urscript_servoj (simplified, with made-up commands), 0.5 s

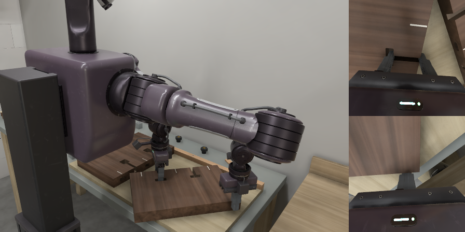R joints 67 84 -90 117 -70 -13 69, 340 -372 27, 0 -1 -100, 79 -61 0, 0. L joints 88 -3 -110 104 -71 -7 -22, 298 -68 35, 0 0 -100, 61 79 0, 57. Torso joints 788. Base. Camera -385 -675 630, 73 58 -35, 63 -78 3
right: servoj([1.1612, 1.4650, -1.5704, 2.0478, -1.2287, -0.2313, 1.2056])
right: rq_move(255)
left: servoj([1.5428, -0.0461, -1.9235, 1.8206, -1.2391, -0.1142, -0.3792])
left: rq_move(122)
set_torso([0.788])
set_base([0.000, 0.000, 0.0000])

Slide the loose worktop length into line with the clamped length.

right: servoj([1.2650, 1.1703, -1.5891, 1.8063, -1.3009, -0.1908, 0.9058])
left: servoj([1.5481, -0.0803, -1.9315, 1.8734, -1.2347, -0.1323, 0.0754])
left: rq_move(145)
